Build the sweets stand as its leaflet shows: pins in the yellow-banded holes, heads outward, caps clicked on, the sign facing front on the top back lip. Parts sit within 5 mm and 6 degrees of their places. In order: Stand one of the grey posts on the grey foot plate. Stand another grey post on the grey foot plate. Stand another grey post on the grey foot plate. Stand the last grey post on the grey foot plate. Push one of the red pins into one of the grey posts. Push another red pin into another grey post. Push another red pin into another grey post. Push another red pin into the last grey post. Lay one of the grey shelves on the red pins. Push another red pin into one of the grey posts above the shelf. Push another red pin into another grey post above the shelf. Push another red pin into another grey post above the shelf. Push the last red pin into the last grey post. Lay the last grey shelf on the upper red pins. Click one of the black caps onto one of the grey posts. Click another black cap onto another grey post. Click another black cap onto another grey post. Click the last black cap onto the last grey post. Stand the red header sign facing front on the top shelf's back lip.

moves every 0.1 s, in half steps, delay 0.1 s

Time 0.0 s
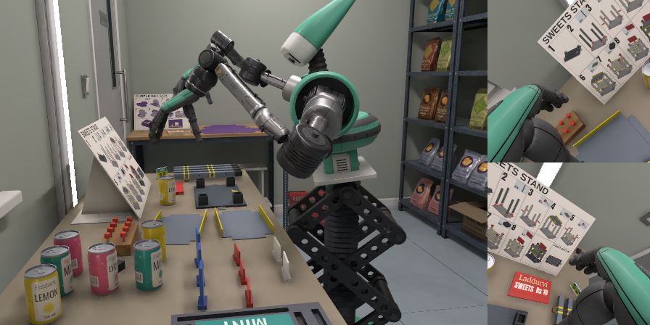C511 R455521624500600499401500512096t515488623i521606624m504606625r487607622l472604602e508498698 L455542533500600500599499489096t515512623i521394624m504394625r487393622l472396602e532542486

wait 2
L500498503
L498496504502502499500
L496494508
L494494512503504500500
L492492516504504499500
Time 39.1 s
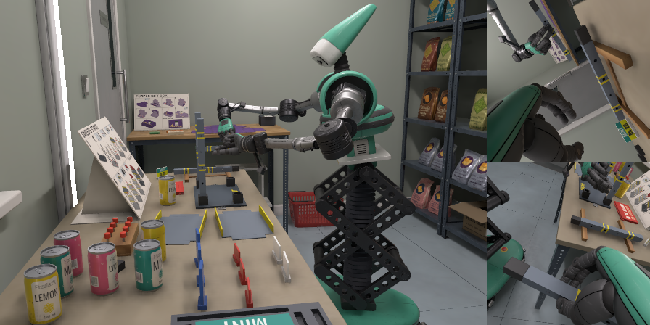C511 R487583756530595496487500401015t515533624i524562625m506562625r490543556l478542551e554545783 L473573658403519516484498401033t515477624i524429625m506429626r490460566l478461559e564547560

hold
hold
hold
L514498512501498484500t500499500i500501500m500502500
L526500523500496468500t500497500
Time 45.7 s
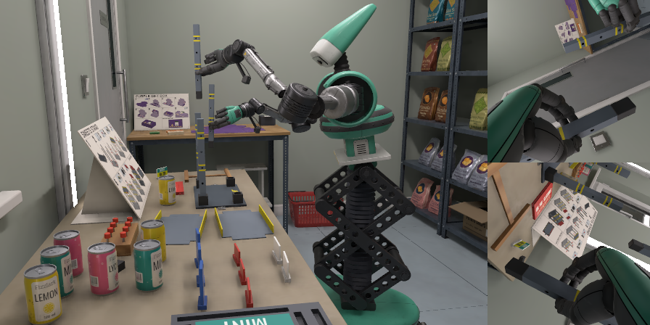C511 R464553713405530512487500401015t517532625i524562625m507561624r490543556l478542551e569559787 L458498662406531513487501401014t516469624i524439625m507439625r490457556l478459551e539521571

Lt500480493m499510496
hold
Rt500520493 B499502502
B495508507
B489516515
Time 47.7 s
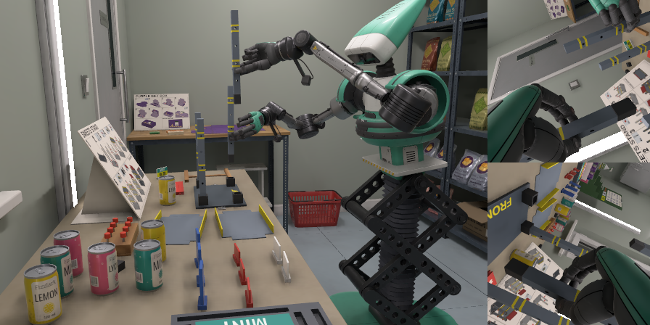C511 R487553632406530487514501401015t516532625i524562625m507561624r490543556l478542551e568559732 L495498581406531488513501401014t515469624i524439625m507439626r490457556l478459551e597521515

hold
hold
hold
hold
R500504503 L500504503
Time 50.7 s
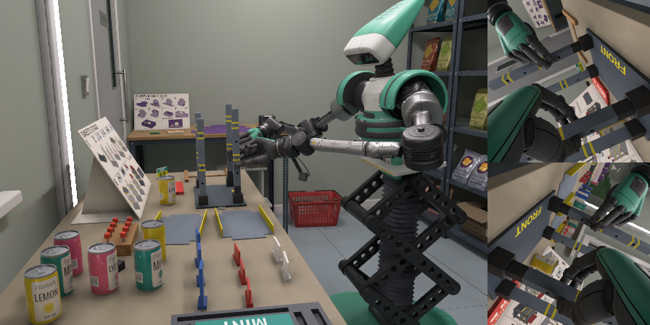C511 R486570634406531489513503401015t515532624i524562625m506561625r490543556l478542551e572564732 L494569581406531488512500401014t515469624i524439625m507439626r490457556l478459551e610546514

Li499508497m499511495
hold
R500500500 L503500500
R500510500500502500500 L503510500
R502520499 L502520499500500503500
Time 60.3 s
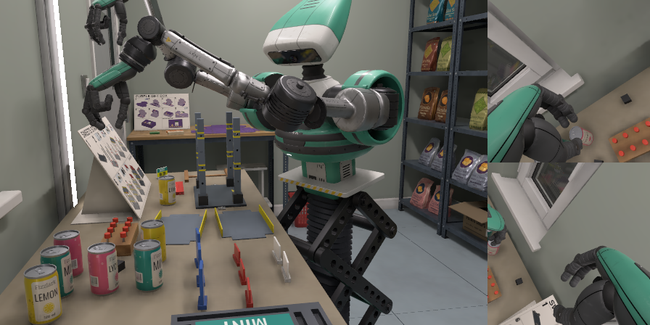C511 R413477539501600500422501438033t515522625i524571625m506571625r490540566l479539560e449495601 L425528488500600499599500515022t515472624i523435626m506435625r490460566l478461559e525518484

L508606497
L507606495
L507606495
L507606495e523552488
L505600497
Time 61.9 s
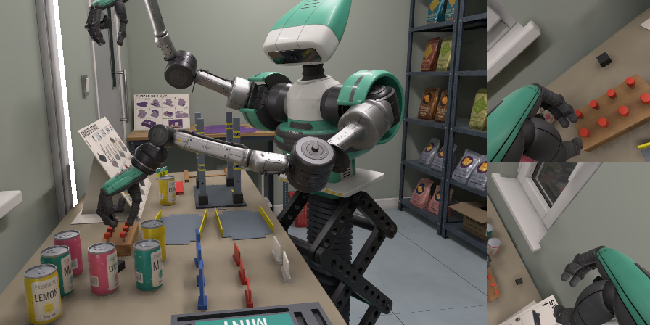C511 R413477540501600500422501438033t515522625i524571625m506571625r490540566l479539560e449495601 L428583487500600500599500515020t515471624i523436626m506435625r490460566l478461559e535549479

L501528502t500496500i500506500m500505500
L500520500i500506500m500505500
Lt500496500i500507499m500505500
Lt500496500i500507499m500505500
L502500499t500501500i500501500m500505500
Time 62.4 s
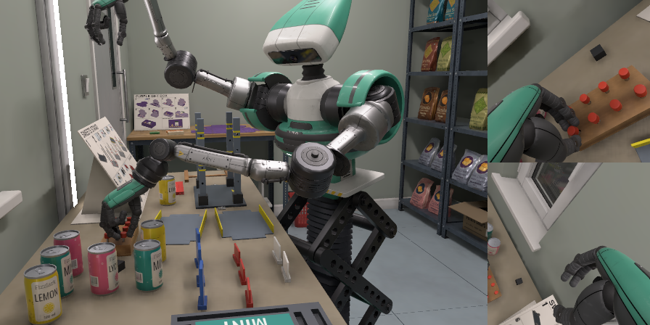C511 R413477540501600500422501438033t515522625i524571625m506571625r490540566l479539560e449495601 L428590488500600500599500514010t515467624i524443626m506441625r490460566l478461559e536552480

Lt500501500m500505500
Lt500497499i500503499m500501499
Lt500492498i499505498m500501498r500500499l501500499
Lt500489497i499506498m500502498r500500497l501500497
hold
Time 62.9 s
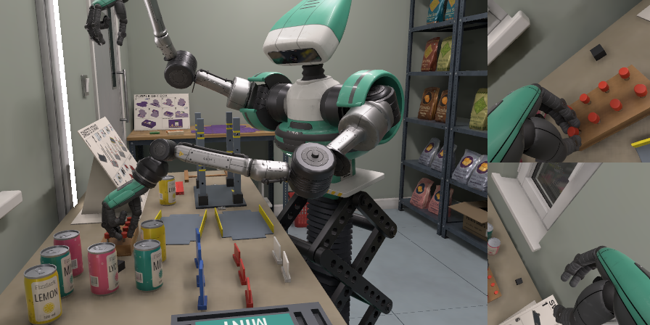C511 R413477540501600500422501438033t515522625i524571625m506571625r490540566l479539560e449495601 L428590488500600500599500514007t515467624i524445625m506445625r490460566l479461559e536552480

R501512494t500506500i500496501m500496501 L500488500t501492498m500504499r500500497l501500497
R504536485e491516521 L500470500r500500497
R504562475i500495500m500495500e486526532 L500448500l500500498
R504578470t500506499i499496499m500497499e485536530 L501434502t502492498r500500497l500500498
R506586467t500501500i500499500 L515428494511496502500
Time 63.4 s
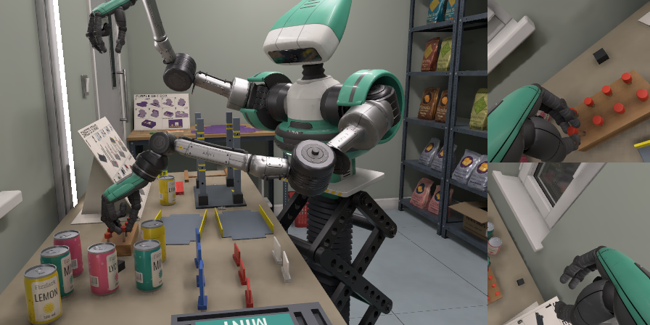C511 R413483537500600500422500438024t515528625i524567626m506567626r490540566l479539560e448498605 L428584488500600500599500515006t515466624i524445625m506445626r490460561l479461555e536549479

R504588465 L537428476528488505500r500499498l500499498e532492462
R507584461t500498500 L557432462539482507500
R508584463 L567442460545480507500t501490497i498506498m499504498r500499498l500499498
R507586465 L570450460547478508500t501489497m499505497
R505588469 L569454458549478510500t501488497i498507498r500499498l500499499
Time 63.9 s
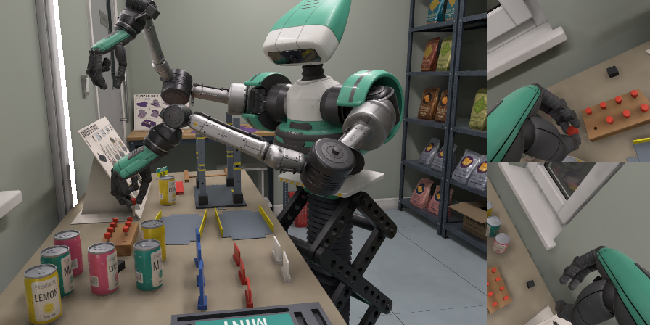C511 R414506527500600500422500438022t515529624i524566626m506565625r490540566l479539560e444511607 L438567483494597523597500525006t515466624i524445626m506445625r490459558l479459552e544549470

R504588470 L569458458550478508500l500499499
R504588470 L571464459550478508500r499499499
R504588470e499536506 L573472461549478507500r499498499
R505588472e501538504 L571482462547478508500
R506588474e502546499 L571492462549478510500
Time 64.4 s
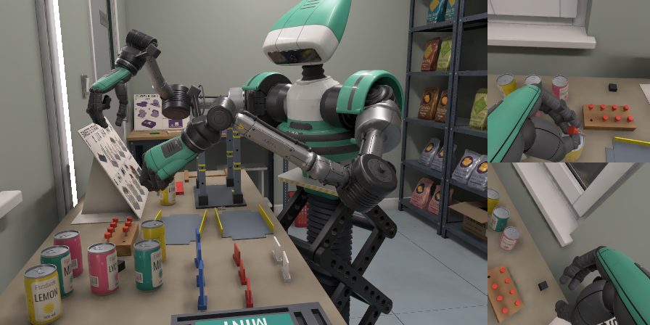C511 R415530519500600501422501438022t515528624i524566626m506565625r490540566l479539560e443522608 L455556474478578559590492543005t515465624i524445626m506445625r490458556l478458551e564556464

R506590474 L571502462549478510500
R505590472 L569512463549480510500
R503588473 L569518463547480508500e586528517
R504590475497500500500 L570526464547480508500
R504588475 L570526467547478508500
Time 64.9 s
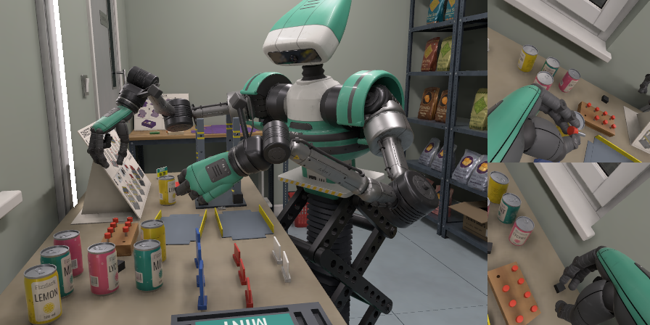C511 R416554512500600501422501438022t515528624i524566626m506565625r490540566l479539560e444533607 L473556464459544580581478554005t515465624i524445626m506445625r490457556l478458551e586565466

R504586475 L567530470547480508500
R504578478 L564528469546480509500
R503564480 L555526473537484508500
R502548486 L540518481528488505500i499508497m500504499
R501528492e502504496 L525510490517492503500
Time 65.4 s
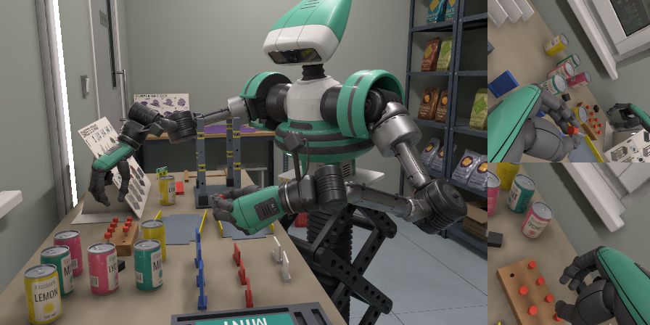C511 R417575506501600500422500438022t515528624i524566626m506565625r490540566l479539560e446542604 L489561456441507581573461557005t515465624i524445626m506445625r490457556l478458551e604573476

L510504497508496501500t501493498i499506498m500502499
hold
L498500501500502500500m500503498
R500500500 Lr500500501
hold
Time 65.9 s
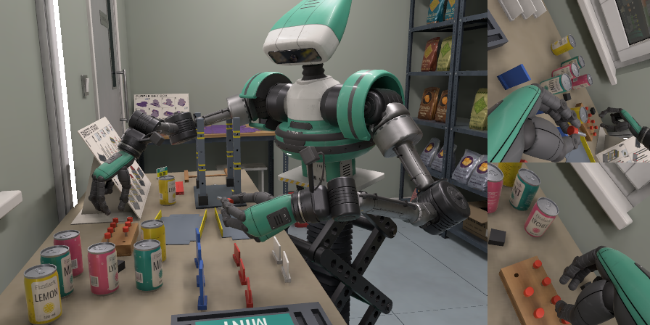C511 R417579504500600500422500438022t515528624i524566626m506565625r490540566l479539560e447543604 L492562455438500579571457556005t515465624i525445626m506445625r490457556l478458551e607574479

R498510504t500502500i499497499
R491528509t501506499i499495499m500498500r500500499l500500498
R488540511t500501500i500498500m501500500r500500501l501500500
R490538507i500501500m501500500r500500501
R498532504t499502500i500496500m500496500l500500501
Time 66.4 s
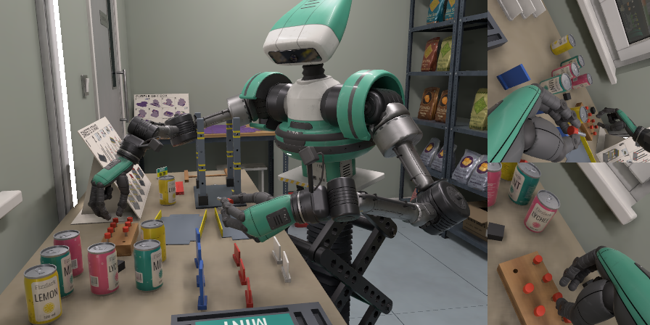C511 R416584506500600500422500438016t516532624i523562625m506564625r490540565l479539559e447545605 L492562455439500579571457556005t515465624i525445626m506445625r490457556l478458551e607574479

R500524500t500503500
R501516502t500503500m500496500
R500508500t500503500i500495500m500496500
R500502500m500496500
Rt500501500i500495500m500496500 Lt502492497i498506497
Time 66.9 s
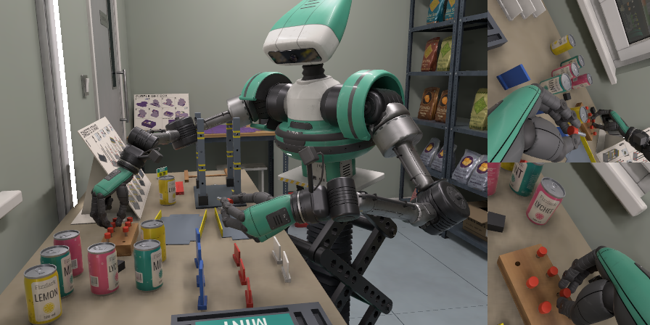C511 R415589506500600500422500438010t515534624i524558625m506559625r490540566l479539560e448547606 L492562455439500579571457556005t515465624i525445626m506445625r490457556l478458551e607574479

Rt500499500i500499500m499500500
Rt500505499i499498499m500499499r500500499l500500499
Rt501510497i499497498m500497498r500500497l500500497
R500488500t501508498l501500497
R500468500t501507498i499496499r500500497
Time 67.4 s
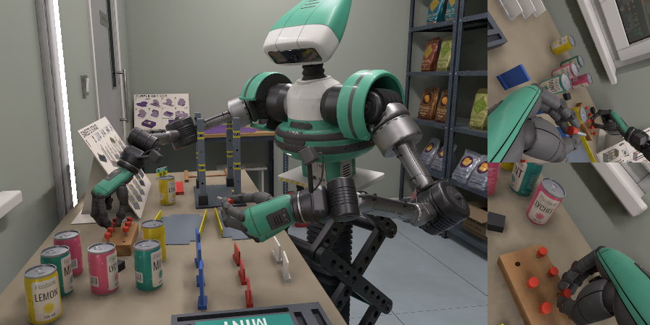C511 R415590506500600500422500438007t515535624i524556625m506557625r490540565l478539559e448547606 L492562455439500579571457556005t515465624i524445625m506445625r490457556l478458551e607574479

R500446500r500500497l501501498
R500432503r500500497l501500498
R492416506r500500497l500500498 Lm501502499
R478402513r500500497l500500498e487456499
R465394520e487450499
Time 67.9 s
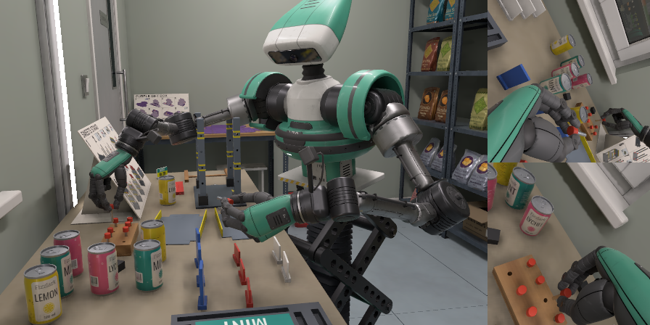C511 R415575507500600500422500438006t515535624i523556626m506557625r491540560l479539555e446542605 L492562455439500579571458556005t515465624i524445625m506445625r490457556l478458551e607574479

R459394525t501507498r499501498l500501498e490452500
R457396526501500502500e493454497
R457396526t501508498i499495498m500496499r500501498l500501498e494452492
R457396526r500501499e496448491
R457396526r500501499l500501499 Lt503492498
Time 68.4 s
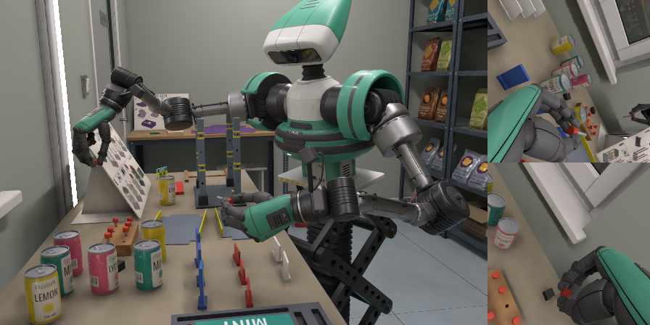C511 R404548513500600500422500438006t515535624i523555626m506557625r490541557l479541552e444530605 L492562455439500579571458556005t515465624i524445625m507444625r490457556l478458551e607574479

R461396525t501509497r500501499
R468394528r500501499
R479392532501502502500r500502499
R495392538
R513396542m499496498
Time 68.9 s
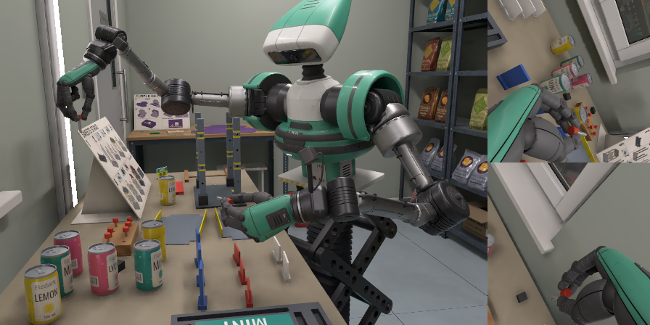C511 R395520520500600500421500438006t515535624i523555625m506557625r490543556l478542551e445516601 L492562455439500579571457556005t516465624i524445625m507445625r490457556l478458551e607574479

R528400546
R539402548
R546404548e510452517 Le500500500
R548408547t501510497i499495498m500496498
R545414546
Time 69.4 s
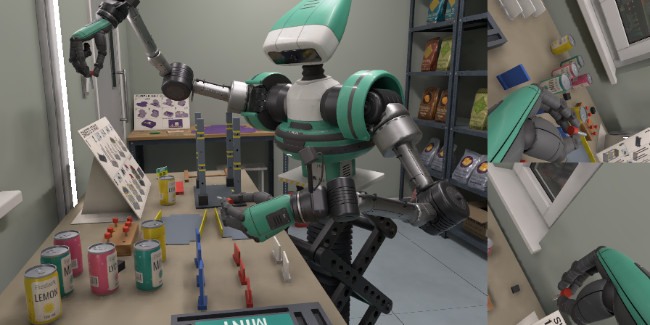C511 R403494532499600500421499438005t515536624i523555625m506557625r490543556l478542551e446503604 L492562455439500579571457556005t516465624i524445625m507445625r490457556l478458551e607574479

R539426538
R528444529
R517466517e509472506
R507486507e506482508
hold
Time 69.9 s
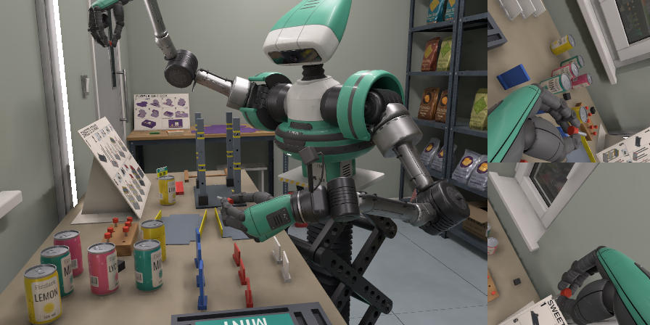C511 R412477540500600500421500438005t515536624i523555625m506557625r490543556l478542551e449494605 L492562455439500579571458556005t516465624i524445625m507445625r490457556l478458551e607574479

hold
hold
R500498500 B498500497
B493502486
B486505471
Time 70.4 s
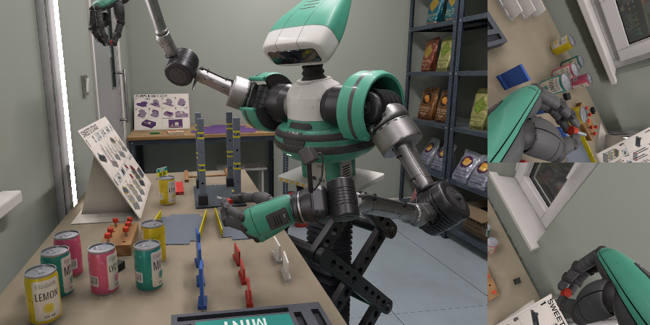C511 R412477541500600500421500439005t515536624i523555625m506557625r490543556l478542551e450493606 L492562455439500579572457555005t516465624i524445625m507445625r490457556l478458551e607574479

B479507457
B473509445
B468511435
B465513428
B464514425
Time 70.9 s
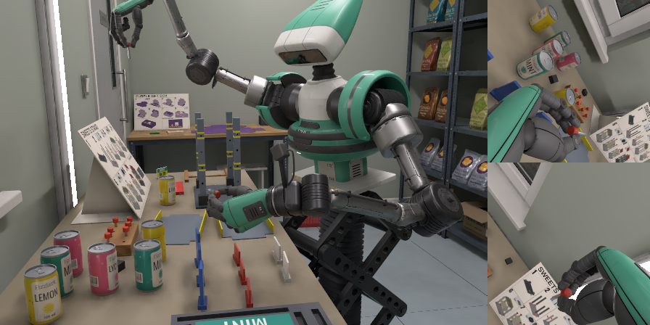C511 R419477570500600500412500452005t515536624i523555625m506557625r490543556l478542551e468493628 L484562472453500588580457543005t516465624i524445625m507445625r490457556l478458551e601574476

B464514426
B466512429
B469511436
B474509446
B480507460
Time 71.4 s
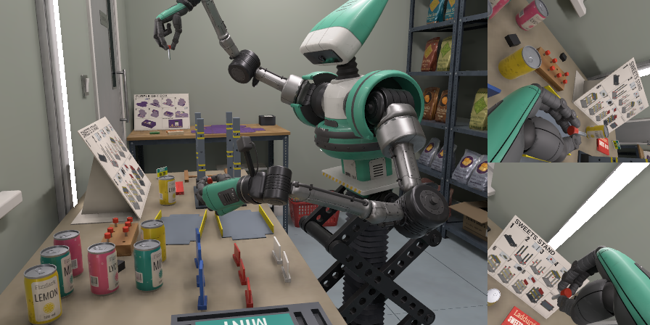C511 R442476612500600500403500477005t515536624i523555625m506557625r490543556l478542551e503493655 L479562500477500597588458521005t516465624i524445625m507445625r490457556l478458551e592574474

Lt501492498i498506498 B488504474
hold
hold
hold
hold
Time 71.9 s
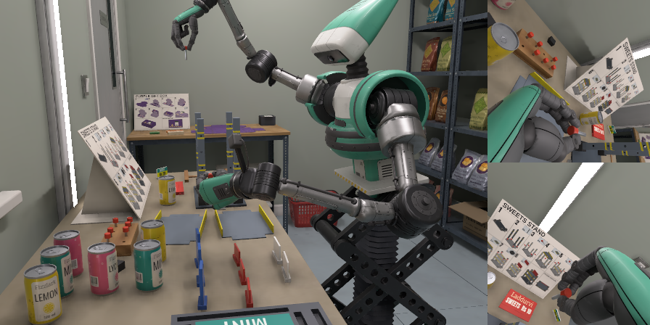C511 R450477623500600500401500485005t515536624i523555625m506557625r490543556l478542551e515493662 L478562509485500599590458513005t516465624i524445626m507444625r490457556l478458551e589574474

hold
hold
hold
hold
R492526496489494491500 L495504528
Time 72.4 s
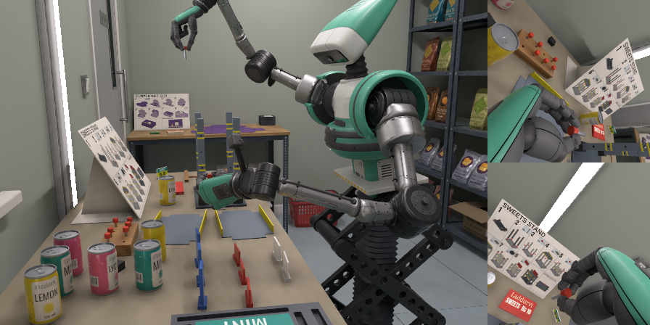C511 R450477623500600500401500485005t515536624i523555625m506557625r490543556l478542551e515493662 L478562509485500599590458514005t516465624i524445626m507444625r490457556l478458551e589574474

R487552492476490483500 L490510559
R480574492467488477500 L485514582
R478584493460486475500 L483514590
R480590492456488473500 L484516595
R485592493456490473500 L484518595500500500500t501491497m499503499
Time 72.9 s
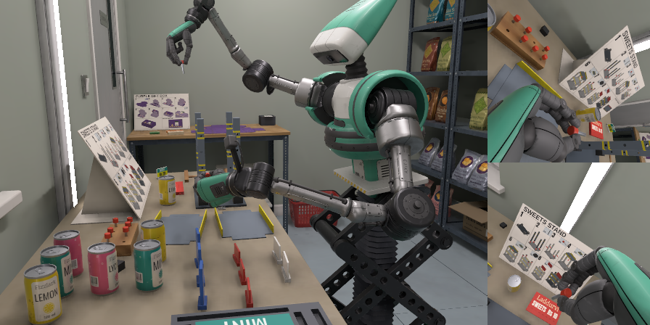C511 R447491620515597479404510475005t515536624i523555625m506557625r490543556l478542551e512504665 L475565524485500599590458513005t516465624i524445626m507444625r490457556l478458551e587577477

R493594497457494474500 L484516595t501492498
R498594504455498475500e516584543 L485516592500502500500t501491497i498507497r500500499
R502594513455504475500 L487514588t502490497i498508497m500504499
R505594521455506475500 L488514580t502489497
R510594525457510474500 L490510561t502491498i499507498m500503499
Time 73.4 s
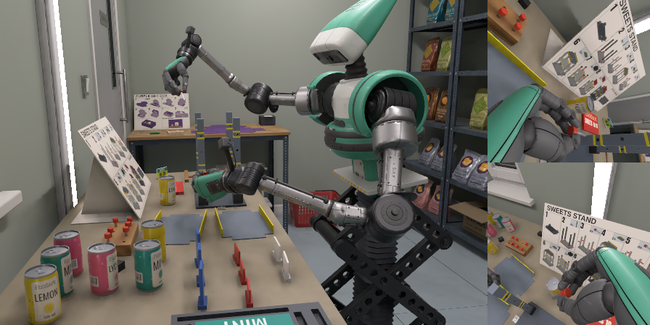C511 R446515619536575445408519466005t515536624i523555625m506557625r490543556l478542551e515526674 L471569548487500599590458512005t515465624i524445625m506445625r490457556l478458551e580582484

R513594532457514474500 L493506542t501493498i499506498m500502499
R516594540458518476500 L498502521
R519596548460520475500 L500500507
R523596553463524475500e584548553
R523598557465526476500
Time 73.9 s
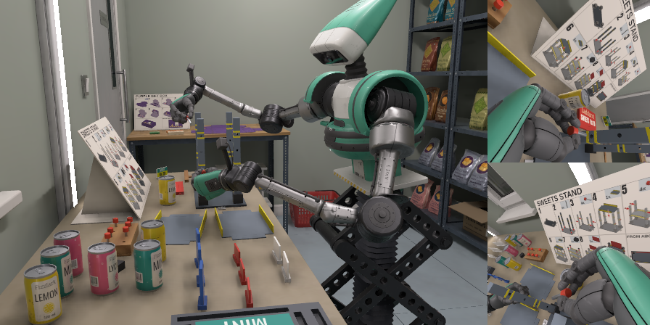C511 R449538627539539417409526469005t515536624i523555625m506557625r490543556l478542551e530546687 L469571558486500599590458512005t515465624i524445626m506445626r490457556l478458551e577584489

R524596561469526478500
R524594561473524480500
R525590559479524481500
R523582553480522482500
R517564542485516486500
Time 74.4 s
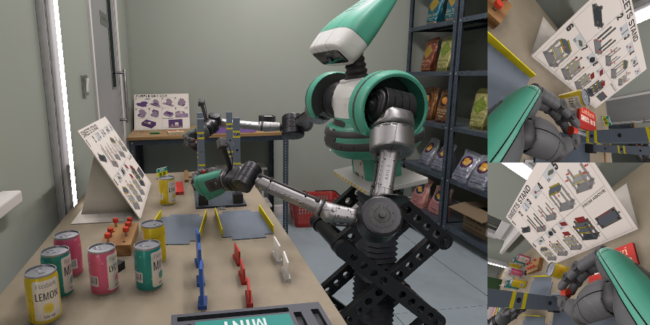C511 R455561642522509403409537482005t515536624i524555625m506557625r490543556l478542551e551554696 L469571558486500599590458512005t515465624i524445626m506445626r490457556l478458551e577584489

R511546529490512490500
R506522515
hold
R502500499
R500500497500500500500 L500500500
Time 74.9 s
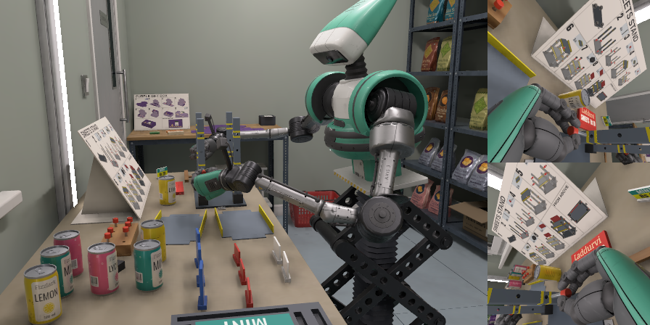C511 R457571648514500401410543488005t515536624i524555625m506557625r490543556l478542551e558557697 L469571558486500599590458512005t515465624i524445626m506445626r490457556l478458551e577584489

hold
hold
hold
Rt500509497m500495498
hold
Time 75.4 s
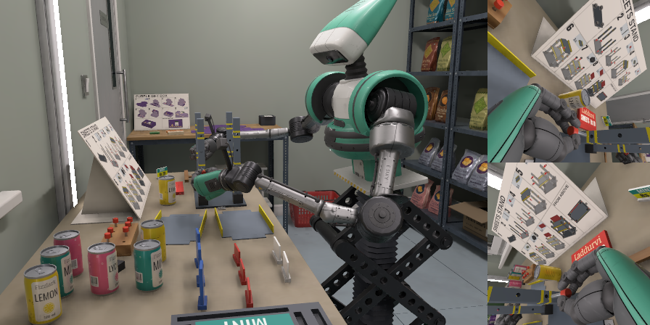C511 R457571648513500401410543488005t515536624i524555625m506557625r490543556l478542551e558557697 L469571558486500599590458512005t515465624i524445626m506445626r490457556l478458551e577584489

hold
Rt500508498i499496499m500496498
Rt500506498i500497499
hold
R497496492506496501500m500497499r499500500 L499498508497502500500
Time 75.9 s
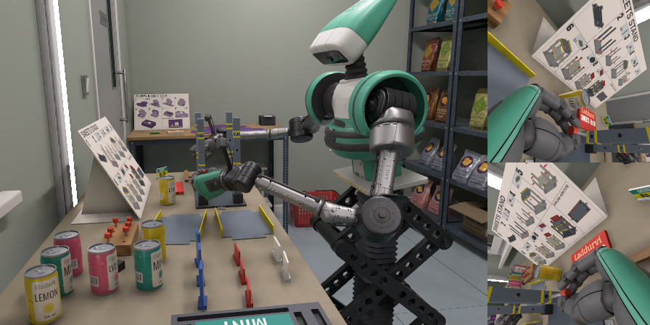C511 R457571648514500401410543488005t515536624i524555625m506557625r490543556l478542551e558557697 L469571558486500599590458512005t515465624i524445626m506445626r490457556l478458551e577584489

R494492482511494502500 L494496519493502500500
R494490477514492502500 L492496523492504499500
R495492479511492502500 L492498520493504497500
R497494482508496501500 L497498517
R501498487 L499498513498500501500
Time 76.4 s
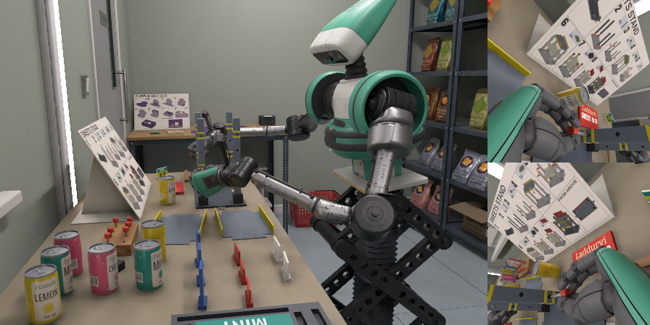C511 R456569644519508402410542487006t515536624i524555625m506557625r489543556l478542551e554555697 L468571562489505599590457512005t515465624i524445626m506445626r490457556l478458551e573583489

R502500489 L500498510
R502500489 L500498510
Re500494503 L499500508t503492498i498506498l500500501
hold
Lt503491497i498507497m500503498
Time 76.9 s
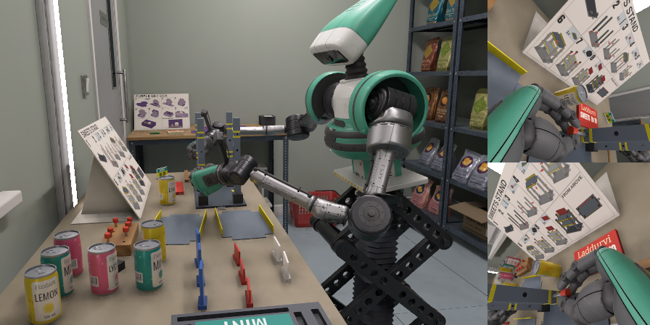C511 R456569641519510402410542487006t515536624i524555625m506557625r489543556l478542551e554555697 L468571565489506599590458513005t515465624i524446625m506445625r490457556l478458551e572583491

R501500502 Lt502489497i498508497m500504498l501500500
hold
Lm500503499
hold
hold
